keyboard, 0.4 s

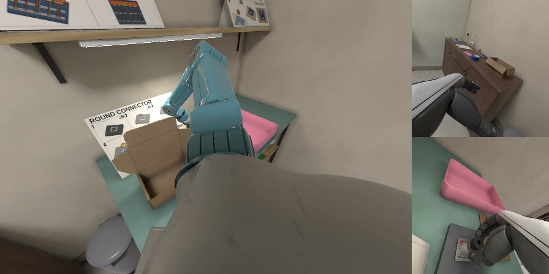R -52 481 598, 0 100 0, 99 0 12, 32, tips 15 23 124, 24 70 125, 6 70 126. L -350 419 -252, -31 52 79, 90 -11 43, 96, tips 15 12 123, 21 -106 124, 4 -106 125. Base. Head -86 39. Camera 565, 0 63 77, 100 0 0

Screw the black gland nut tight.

R> x10 thumb 1 6 0 index -1 -4 0 middle 0 -6 0
